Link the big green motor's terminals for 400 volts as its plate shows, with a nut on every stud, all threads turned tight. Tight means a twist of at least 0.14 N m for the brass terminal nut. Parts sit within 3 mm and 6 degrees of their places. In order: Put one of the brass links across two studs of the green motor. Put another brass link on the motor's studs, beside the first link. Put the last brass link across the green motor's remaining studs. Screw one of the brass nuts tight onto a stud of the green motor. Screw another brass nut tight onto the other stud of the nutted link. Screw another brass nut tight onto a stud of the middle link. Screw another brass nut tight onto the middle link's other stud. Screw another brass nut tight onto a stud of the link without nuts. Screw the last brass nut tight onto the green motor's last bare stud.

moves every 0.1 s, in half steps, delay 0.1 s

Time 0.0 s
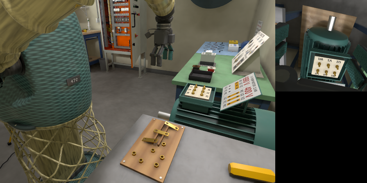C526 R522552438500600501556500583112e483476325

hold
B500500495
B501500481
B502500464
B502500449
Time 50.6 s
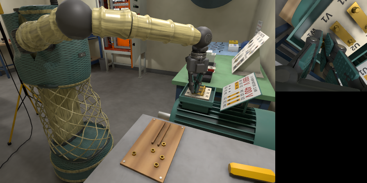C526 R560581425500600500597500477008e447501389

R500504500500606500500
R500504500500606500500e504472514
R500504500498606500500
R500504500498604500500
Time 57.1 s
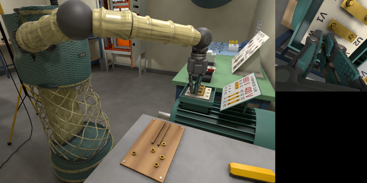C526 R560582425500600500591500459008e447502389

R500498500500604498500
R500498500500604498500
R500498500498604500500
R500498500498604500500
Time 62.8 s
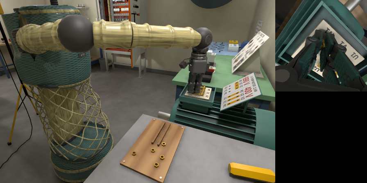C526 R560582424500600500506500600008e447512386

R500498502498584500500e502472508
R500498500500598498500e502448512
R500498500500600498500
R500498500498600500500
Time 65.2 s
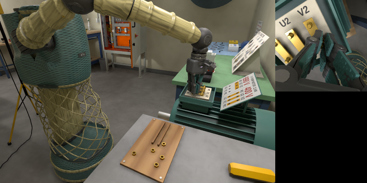C526 R560582425500600501402500481008e449483400

R500496500498594500500
R500496500498572500510
R500496500498546500509
hold
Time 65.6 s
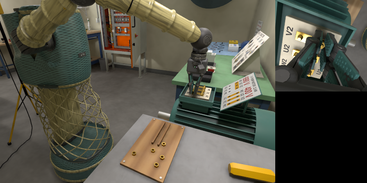C526 R560582424500600500415500552016e451477406

R500500500500502500500
hold
R500500500500470500500
R500500502500426500500
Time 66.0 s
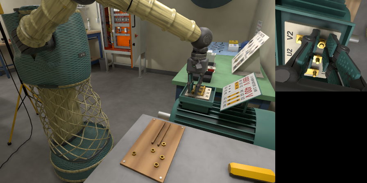C526 R560582424500600500415500553017e450477405

R500502500500400500500
R500502500500396500500
R500500500500396500500
R500498502500396500500
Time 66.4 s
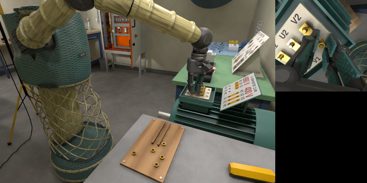C526 R560582424500600500402500482017e449484399

R498498500500396500500
R498502500500396500500
R500500500498396500500
R500500500498398502500
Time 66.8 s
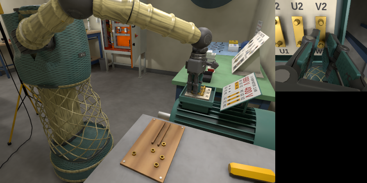C526 R560582424500600500445500417017e448490395

R500500502500396502500
R500500502500396500500
R500500500500396500500
R500498500500398502500
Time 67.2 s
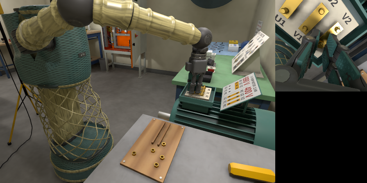C526 R560582424501600500521500402017e447495392

R500500502500398502500
R500502502500396500500
R500498500500396500500
R500498500500398502500
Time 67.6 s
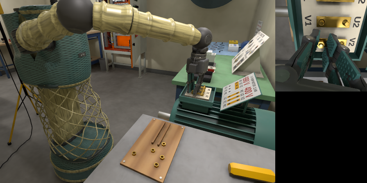C526 R560582424500600500584500446017e447499390

R500500502500400502500
R500500502500400500500
R500500500500400500500
R500500500500400502500
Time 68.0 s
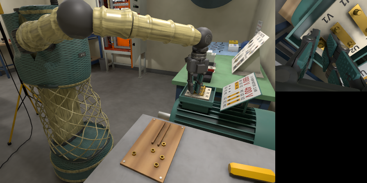C526 R560582425500600500599500511017e447502388

R500500500500402502500
R500500502500402500500
R500500500500402500500
R500500502500406500500e498528492
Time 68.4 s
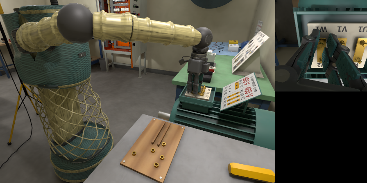C526 R560582424500600500557500582017e447506387

R500500502500420500500
R500500500500442500500
R500498500500470500500
hold
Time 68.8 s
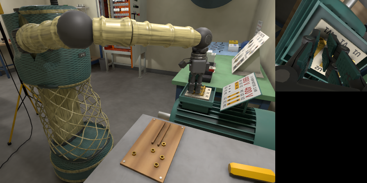C526 R560582424500600500508500600017e446510386

hold
R498500500500500500483
hold
hold
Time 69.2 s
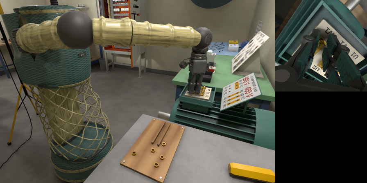C526 R560582424500600500506500600009e446510386

hold
hold
hold
R500498500500542500500e502488504
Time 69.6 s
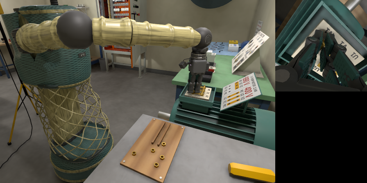C526 R560582424500600500506500600008e446510386

R500498500500586500500
R500498500500598500500
R500498500500598500500
R500498500500598500500
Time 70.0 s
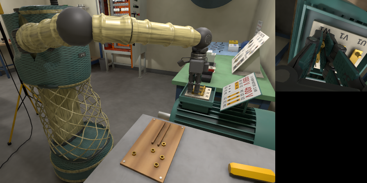C526 R560582424500600500562500579008e447506387

R500498500500600500500
R500498500500600500500
R500498500498598500500
R500498500498600500500
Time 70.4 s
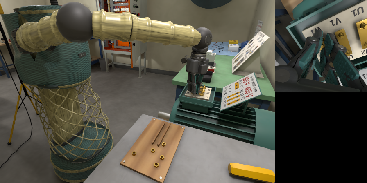C526 R560582424500600500597500524008e447504388

R500498500500600500500
R500498500500604498500
R500498500500604498500
R500498500500604500500
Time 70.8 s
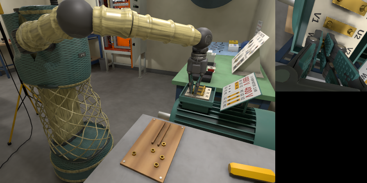C526 R560582425500600500586500449008e447501389

R500498500500604500500
R500498500498604500500
R500498500498604500500
R500498500498604498500
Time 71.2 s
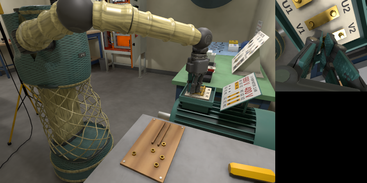C526 R560582425500600500513500401008e448496392

R500498500498604498500
R500498500500604500500e504470518
R500498500500604500500
R500498500498604500500
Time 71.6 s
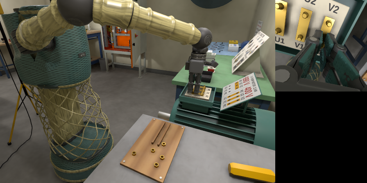C526 R560582425500600501438501421008e448490395

R500498500498604500500
R500498500498604500500
R500498500498604498500
R500498500498604498500
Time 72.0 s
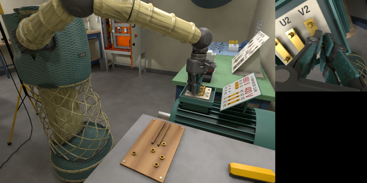C526 R560582425500600500401500489008e449484399

R500498500500594500500
R500498500500574500500
R500498500500550500510
R500498500498522500509
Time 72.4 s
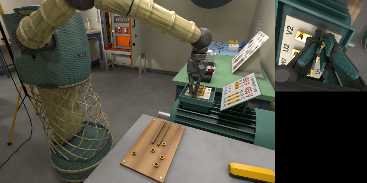C526 R560582425500600500412500547008e450481402

hold
R500498500500500500500
R500498500500480500500
R500500500500438500500
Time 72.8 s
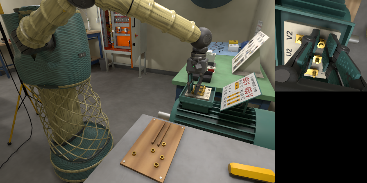C526 R560582424500600500416500554017e450480403

R500500500500406500500
R500500500500398502500
R500500500500396502500
R500500502500396500500
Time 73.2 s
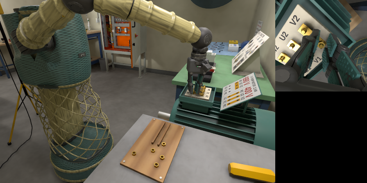C526 R560582424500600500401500488017e449486398

R500500502500396500500
R500500500500396500500
R500502500500396502500
R500500502500396502500
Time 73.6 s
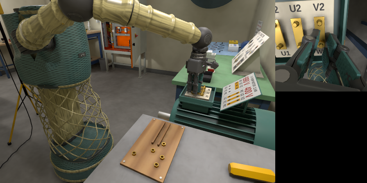C526 R560582424500600500440500420017e448492394

R500500502500398500500
R498500500500398500500
R500498500500396500500
R500500502500396502500e498528488
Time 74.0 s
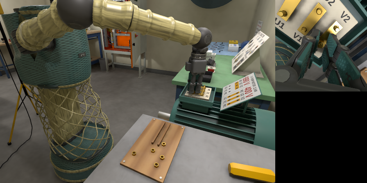C526 R560582424500600500515500401017e447497391

R500500502500396502500
R500500500500396500500
R500500500500400500500
R500500500500400502500
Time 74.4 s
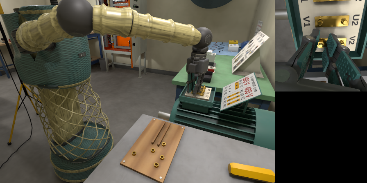C526 R560582424500600500581500441017e447502389

R500500500500400502500
R500500502500402500500
R500500500500402500500
R500498500500402500500
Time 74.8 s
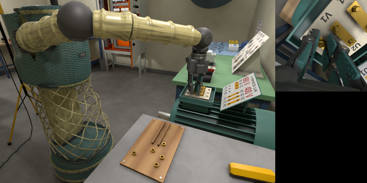C526 R560582424500600500599500513017e447505388

R500500502500402500500
R500500502500402502500
R500500502500400502500
R500500502500402500500e500524494
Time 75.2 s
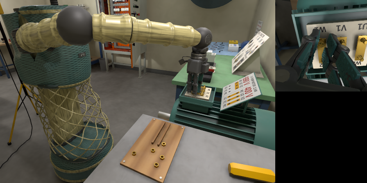C526 R560582424500600500563500578017e447508387

R500500500500414500500
R498500500500432500500
R500498500500460500500
R500498502498486500500
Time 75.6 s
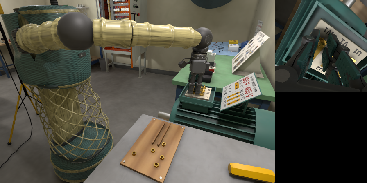C526 R560582424500600500509500600017e446511386

hold
R500500500500500500483
hold
hold
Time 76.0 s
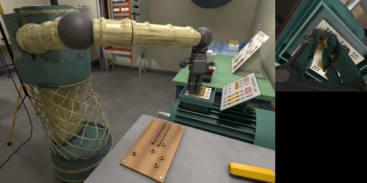C526 R560582424500600500506500600016e447511386

hold
hold
hold
R500500500500544500500e502506500
R500500500500586500500
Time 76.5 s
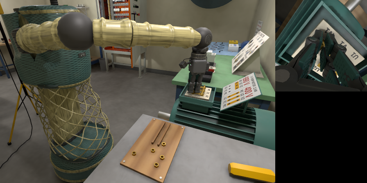C526 R560582424500600500506500600008e447511386

R500500500500600498500
R500500500500600498500
R500500500500600498500
R500500500500600500500
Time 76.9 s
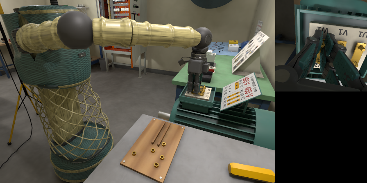C526 R560582424500600500577500564008e446509386

R500500500500600500500
R500500500500602500500
R500500500500602500500
R500500500498600500500
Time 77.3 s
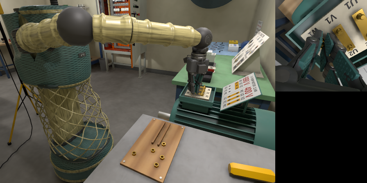C526 R560582424500600500600500492008e447506387

R500500500498602500500
R500500500498602498500
R500500500500600498500
R500500500500600500500
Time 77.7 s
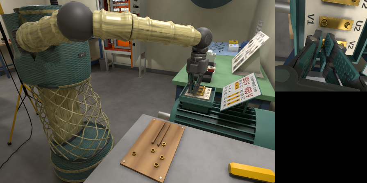C526 R560582424500600500572500431008e447504388

R500500500500602500500
R500500500500600500500
R500500500498600500500
R500500500498600498500
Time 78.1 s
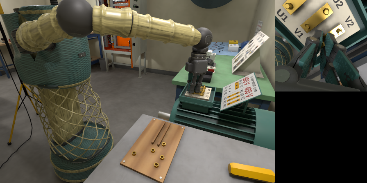C526 R560582425500600500494500400008e447499390

R500498500498602498500
R500498500500602500500
R500498500500600500500
R500498500498600500500
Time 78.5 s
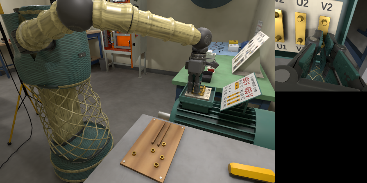C526 R560582425500600500426500433008e448495392

R500498500498602500500
R500498500500604498500
R500498500500602498500
R500498500500586500500
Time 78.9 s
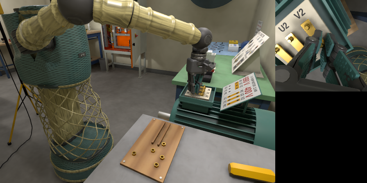C526 R560582425500600500400500504007e448490395

R500498500500564500500
R500498500498538500500e502496504
hold
R500498500500506500500
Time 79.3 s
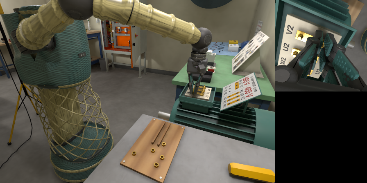C526 R560582425500600500409500542006e448489396

hold
R500498500500502500500
R500498500500492500500
R500498500500480500512
